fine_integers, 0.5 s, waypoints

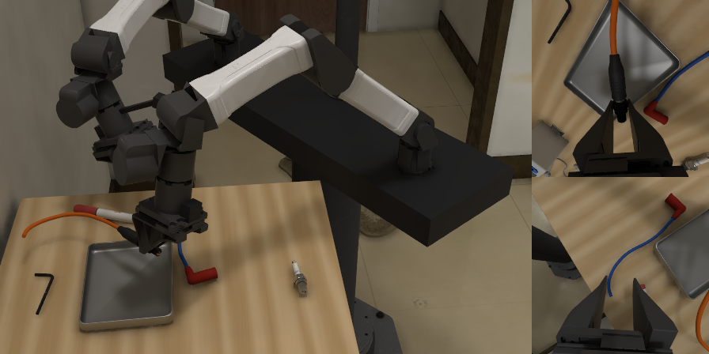R 473 32 94, -13 42 -90, 95 31 0, 38. L 592 192 84, 24 5 -97, -95 -21 -25, 23. Camera 1035 1066 901, -51 -64 -58, -77 63 -2
47278,3177,9379,-16100,-22321,-3746,3846,59229,19152,8413,-22987,18367,-2354,2260

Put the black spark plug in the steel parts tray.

47306,3179,9394,-16105,-22333,-3750,3845,60400,18723,2920,-22922,18583,-2087,1260
